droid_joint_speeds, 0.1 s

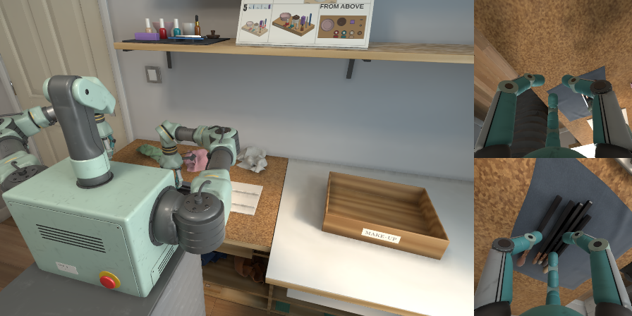R joints 92 -4 -97 72 -117 101 46, 501 106 36, 0 0 -100, -100 2 0, 37, tips 0 -29 147, 22 13 146, -22 13 146. L joints 99 64 -81 109 -129 133 -3, 436 361 166, 0 0 -100, 100 0 0, 32, tips 0 25 146, 21 -12 146, -20 -12 146. Torso joints 267. Base. Camera -337 -390 666, 85 22 -47, 26 -97 1

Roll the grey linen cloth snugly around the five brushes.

[0.09, 0.02, 0.02, 0.00, 0.05, 0.06, -0.05, 0.75, 0.000, 0.022, -0.005, 0.000, 0.000, 0.000, 0.000, 0.000, 0.000, -0.13, -0.17, 0.03, -0.05, -0.01, -0.11, 0.17, 0.83, 0.000, 0.000, 0.000, 0.000, 0.000, 0.000, -0.011, -0.009, 0.005, 0.000, 0.000, 0.000, 0.00]
